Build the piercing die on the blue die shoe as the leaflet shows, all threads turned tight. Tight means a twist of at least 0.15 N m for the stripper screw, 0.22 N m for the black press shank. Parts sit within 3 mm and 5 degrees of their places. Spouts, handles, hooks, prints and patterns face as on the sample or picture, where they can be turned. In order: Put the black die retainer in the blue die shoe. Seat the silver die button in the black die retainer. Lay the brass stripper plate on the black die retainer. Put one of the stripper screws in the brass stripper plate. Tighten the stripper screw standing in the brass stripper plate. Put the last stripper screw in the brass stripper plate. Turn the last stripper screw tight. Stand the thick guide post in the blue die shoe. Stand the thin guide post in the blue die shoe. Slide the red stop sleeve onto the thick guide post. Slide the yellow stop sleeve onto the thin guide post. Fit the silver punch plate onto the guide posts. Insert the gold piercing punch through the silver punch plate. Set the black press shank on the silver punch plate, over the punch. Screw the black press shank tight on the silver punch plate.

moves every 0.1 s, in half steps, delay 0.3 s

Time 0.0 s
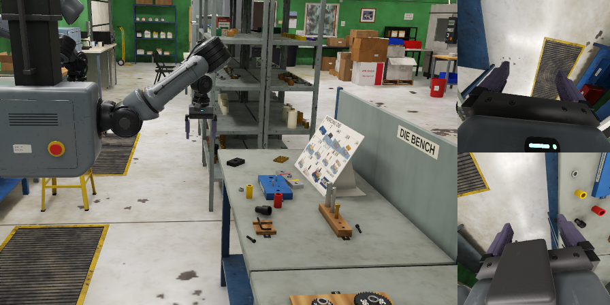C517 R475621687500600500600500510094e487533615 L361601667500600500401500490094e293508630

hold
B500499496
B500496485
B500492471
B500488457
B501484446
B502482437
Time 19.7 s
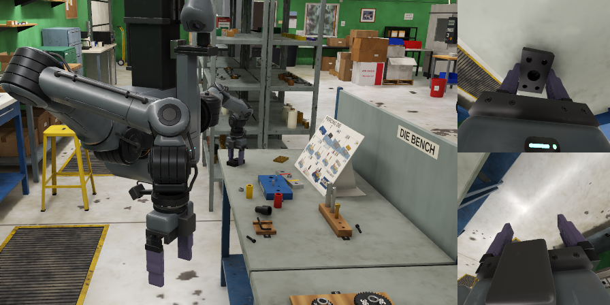C517 R474621442500600500458500409094e406533467 L513683795500600500579500438052e488585728

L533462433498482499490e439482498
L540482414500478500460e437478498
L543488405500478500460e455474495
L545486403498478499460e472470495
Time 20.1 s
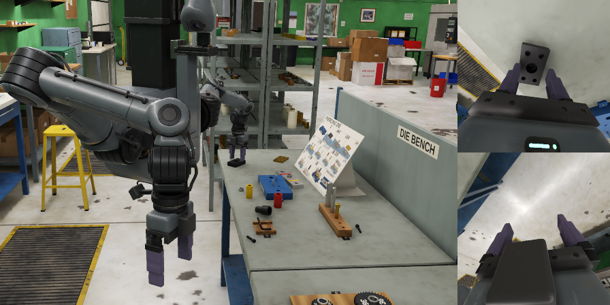C517 R475621442500600500458500409094e406533467 L516674789500600500583500445053e478580729

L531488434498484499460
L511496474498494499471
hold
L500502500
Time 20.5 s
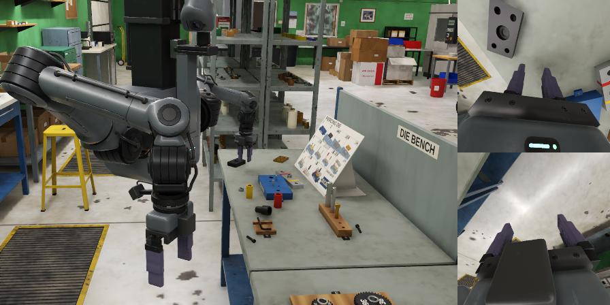C517 R474622442500600500458500409094e406533467 L525672771500600501591500458029e471575728

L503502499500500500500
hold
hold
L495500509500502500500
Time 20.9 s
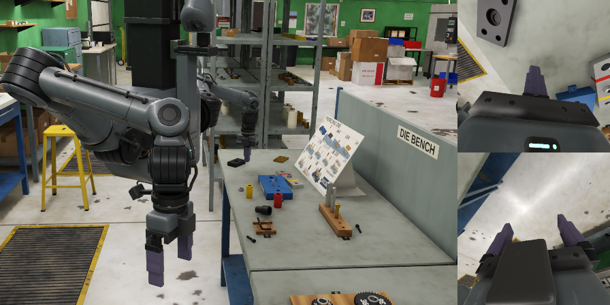C517 R474621442500600500458500409094e406533467 L526671767500600500592500460000e470575728

L491498520500504500540
L483498539500510500540
L473498556500514500540
L465496573500518500540
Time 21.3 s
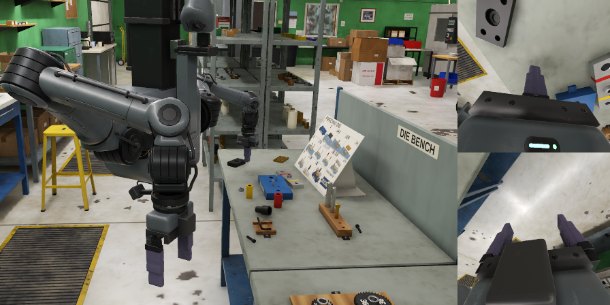C517 R474621442500600500458500409094e406533467 L526671768500600500591500460000e470575728

L462498580500520500540
L466504575500518500540
L473510561500516500540
L483514537500512500530
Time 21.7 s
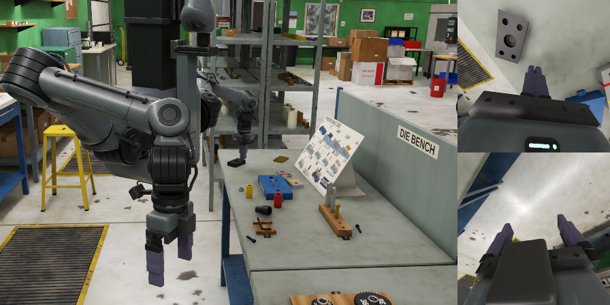C517 R474621442500600500458500409094e406533467 L520671779500600500587500451009e475574728

L490516516502506501500
L496512505502502501500
hold
hold
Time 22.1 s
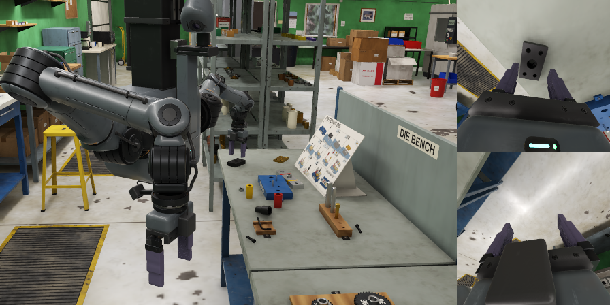C517 R474621442500600500458500409094e406533467 L514673793500600499580499440068e485577728

hold
hold
hold
hold
